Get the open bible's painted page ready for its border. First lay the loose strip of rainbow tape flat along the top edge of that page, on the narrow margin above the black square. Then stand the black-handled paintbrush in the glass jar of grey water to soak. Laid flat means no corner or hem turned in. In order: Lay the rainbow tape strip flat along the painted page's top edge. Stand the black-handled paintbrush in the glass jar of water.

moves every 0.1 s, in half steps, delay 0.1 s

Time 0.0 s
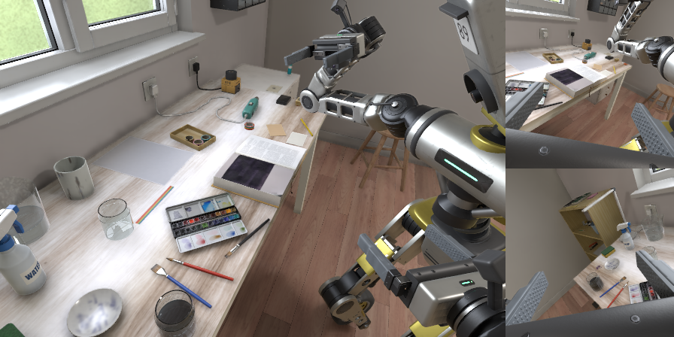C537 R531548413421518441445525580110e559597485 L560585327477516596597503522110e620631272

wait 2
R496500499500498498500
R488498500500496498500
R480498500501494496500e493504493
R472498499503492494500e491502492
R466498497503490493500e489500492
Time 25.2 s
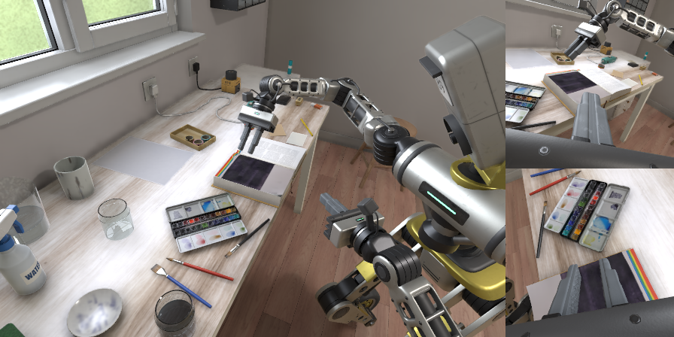C537 R502625438466575443414501552025e586598498 L548613376462511592592502538000e603635269

R525516401510512492500 L517492434498508500500
R525526403509512494500 L511496455
R522542408507512493500 L504498478
R521554414508510491500
R521566425510510492500e430534460
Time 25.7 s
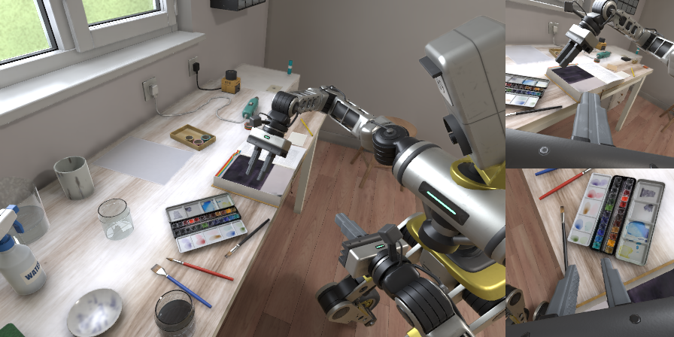C537 R509631411465582454421500561029e570604493 L552611361466513593594502534000e615634261

R519572432509510494500
R514568448507508497500 L500500500
R509564465
R506552479500502498500
R504542489
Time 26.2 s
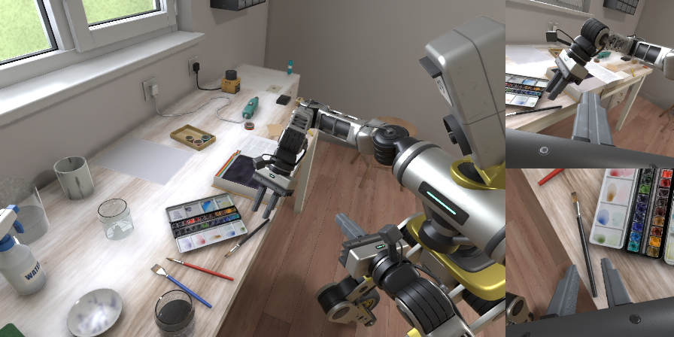C537 R513649395466586462425500566029e556613483 L552611361467513593594502533000e615634261

R501524494
hold
hold
R500500502
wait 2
R500510502500498500497
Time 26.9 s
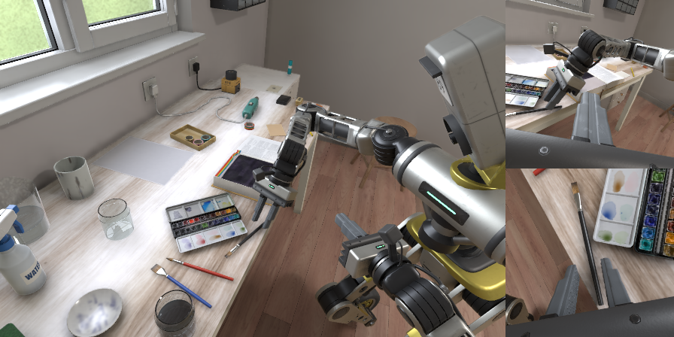C537 R514654393467586462425500567029e555615482 L552611361467513593594502533000e615634261

R502518502500498500493
R501522504500498500500
R500518502
R500510502
hold
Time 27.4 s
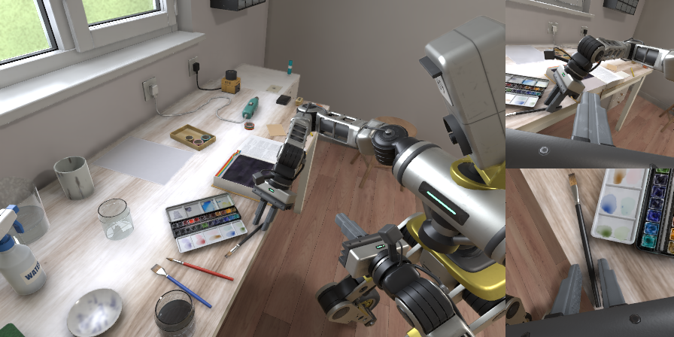C537 R514659394467587462424500566022e556616483 L552611361467513593594502533000e615634261

R500500500
R500500500500500500478
hold
hold
hold
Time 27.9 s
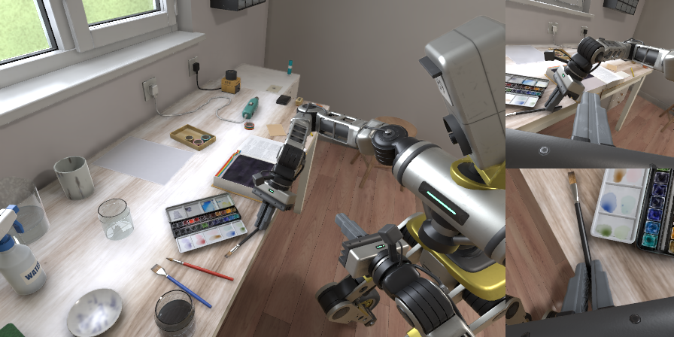C537 R514659394467586462424500565006e556616483 L552611361467513593594502533000e615634261

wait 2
R498478498502498500500
R497454495506496503500
R488440488513488507500
R481438480521480508500
R476438475524476511500
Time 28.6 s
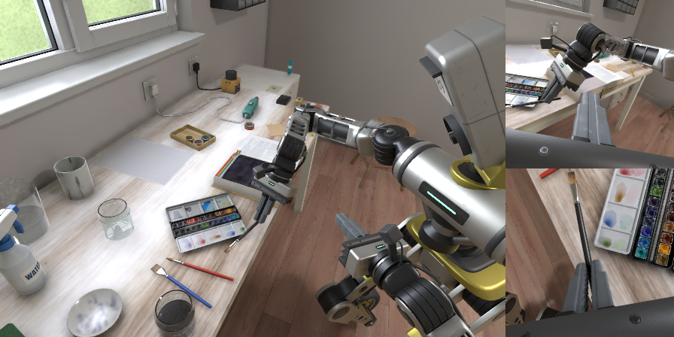C537 R512649392467588466420493560006e553615480 L552611361467513593594502533000e615634261

R476440475526476511500
R476442475526474511500
R476444475526474513500e457470439
R474444475526476513500e464466446
R474444475524476513500
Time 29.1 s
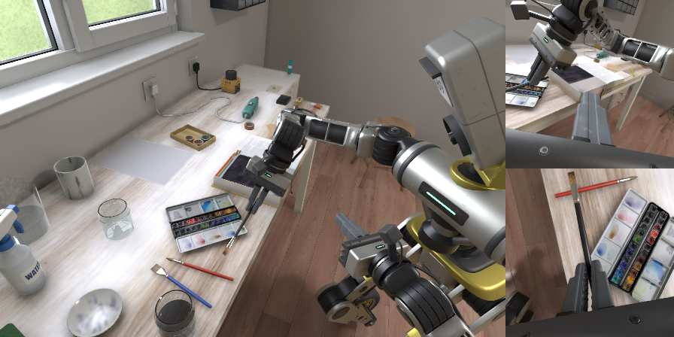C537 R506633386463591480411472536006e539611464 L552611361467513593594502533000e615635261

R474444475524476511500
R475446473526476511500e478456447
R473448470526474513500e485436450
R469452470526474513500e492430456
R466458467524476513500e493446450
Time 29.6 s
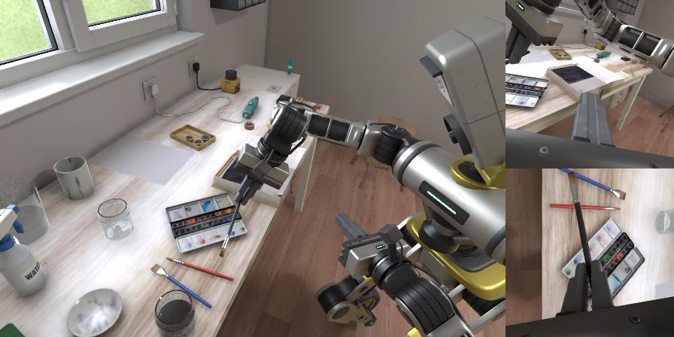C537 R499618378457590492410457505006e533599449 L552611361467513593594502533000e615634261

R466464463524476513500e496452448
R465470461526474513500e500452449
R461472458526474513500
R458478455524476513500
R456484453524476513500
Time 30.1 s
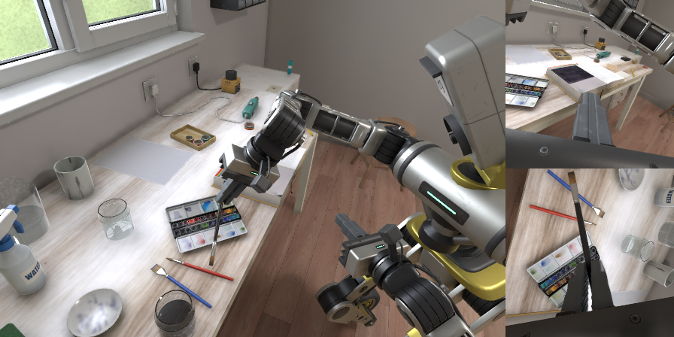C537 R489609367448585503418450474006e532585435 L552611361467513593594502533000e615634261

R457488451526474513500
R455492449526474511500
R455494449524474511500
R455494449524474513500
R455494449524476513500
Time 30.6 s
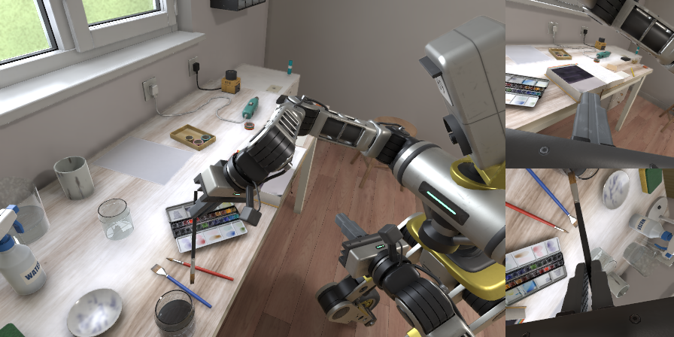C537 R477607354438578508433452444006e533582418 L552611361467513593594502533000e615634261

R458494451522478512500
R469494461518482510500
R479496473513486507500
R488500488
hold
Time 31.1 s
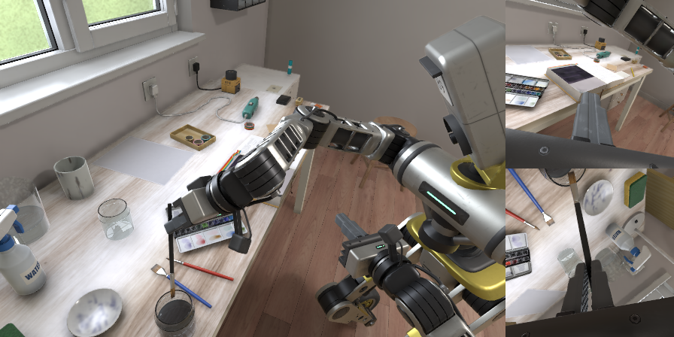C537 R468605344430570510448458426006e536581403 L552611361467513593594502533000e615634261

hold
R500500500
hold
R500502498
R502520492
R501540486
R502556480
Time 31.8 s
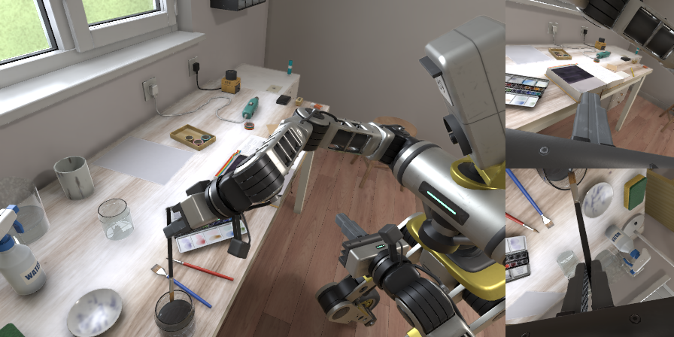C537 R468608343430570510448458426006e536582402 L552611361467513593594502533000e615634261

R503562476
R503564476
R502558480
R503544484
R502534490
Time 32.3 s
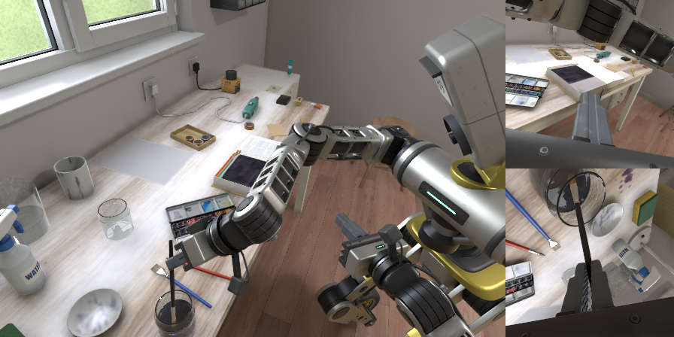C537 R469624337430570510448458426006e536590398 L552611361467513593594502533000e615634261

R502528492
R502526492
R501514494
R500504498
hold
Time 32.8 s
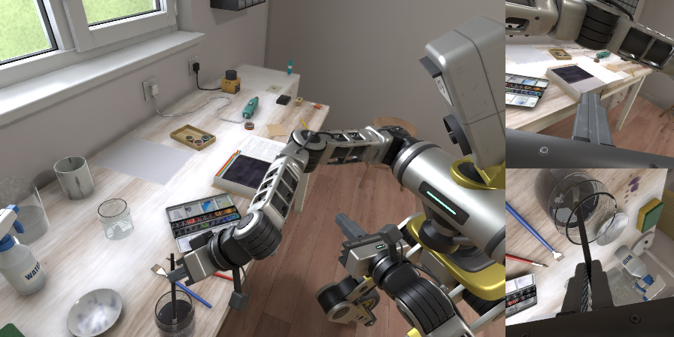C537 R469630335430570510448458426006e536593396 L552611361467513593594502533000e615634261

hold
R500502500500500500522
hold
hold
hold
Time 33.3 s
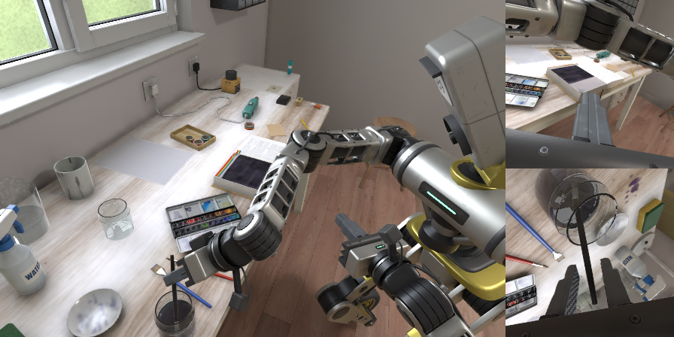C537 R469630335430570510448458426028e536594396 L552611361467513593594502533000e615634261

R506492499
R517482497
R529466495
R540450495
R542440494
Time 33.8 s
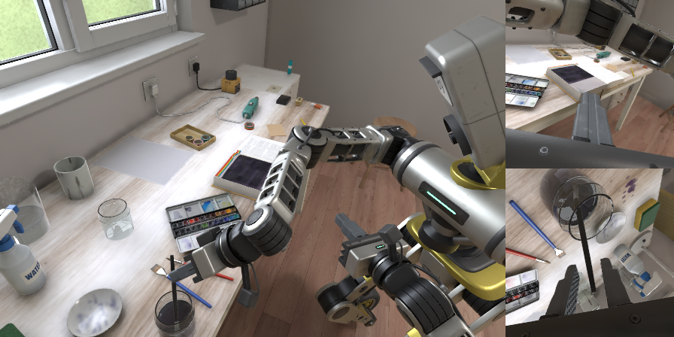C537 R474625334429570510448458426028e536591397 L552611361467513593594502533000e615634261

R538438495
R529446495
R521460496
R513476498
hold
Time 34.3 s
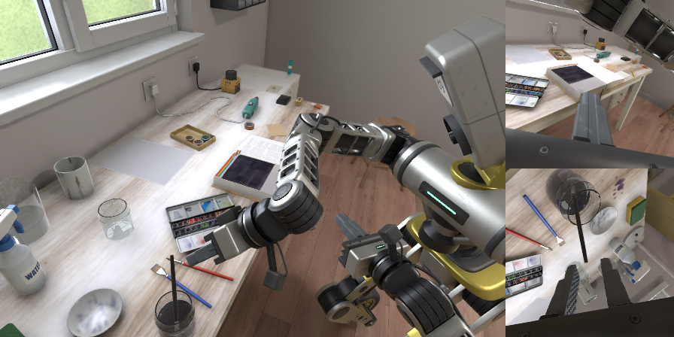C537 R482612333429570510448458426028e538583397 L552611361467513593594502533000e615634261

hold
hold
hold
L500500500500500500540
hold
hold
